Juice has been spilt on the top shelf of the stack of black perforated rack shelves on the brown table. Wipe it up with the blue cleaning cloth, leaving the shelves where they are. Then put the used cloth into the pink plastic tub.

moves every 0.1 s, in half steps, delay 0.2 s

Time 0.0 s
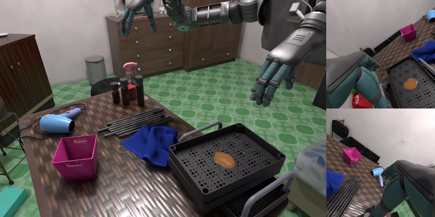C532 R478543459501600501413501451096t515488623i521606624m504606625r487607622e526546541 L563557360501600500587499549096t515512623i521394624m504394625r487393622e651541319

hold
B501500504
B502500516
B505500532
B507500548
B510499560
B511499568
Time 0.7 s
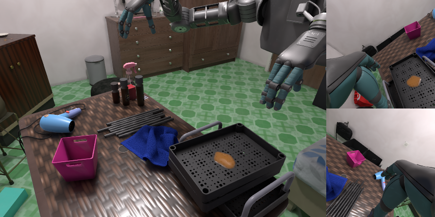C532 R477544445501600501417501444096t515488623i521606624m504606625r487607622e518546531 L569557354501600500583499556096t515512623i521394624m504394625r487393622e661541320

B512499572
B511498573
B510497570
B509497563
B508498551
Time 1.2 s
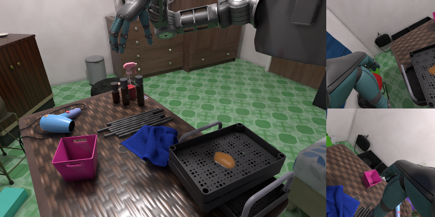C532 R480543403501600501434501425096t515488623i521606624m504606625r487607622e498546496 L592557337500600501566499575096t515512623i521394624m504394625r487393622e690541328

B506498537
B503499521
hold
hold
hold
